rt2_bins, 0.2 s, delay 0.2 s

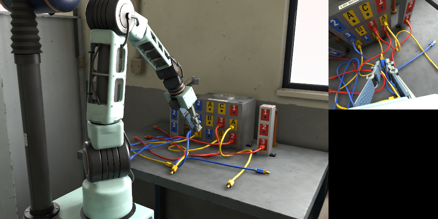R 518 6 138, 54 -11 -83, -21 -98 0, 17. Base. Camera -515 -555 474, 81 55 -23, 56 -83 0

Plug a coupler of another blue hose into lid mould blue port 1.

0 150 135 109 127 128 141 255 128 128 128
